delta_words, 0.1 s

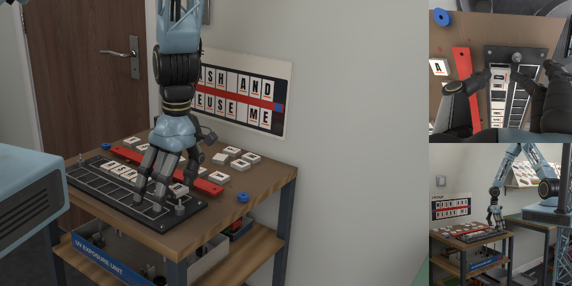R -71 471 847, 1 100 0, -63 0 -78, 38, tips 0 -32 176, 30 95 176, 0 29 177, -30 95 177. Base. Camera 524, 1 40 92, 100 -2 0

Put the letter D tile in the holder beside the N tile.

R right 1 down 3 away 1 tipaway 1 close 15t500515496i500500500m500478493r500500500 B500500500
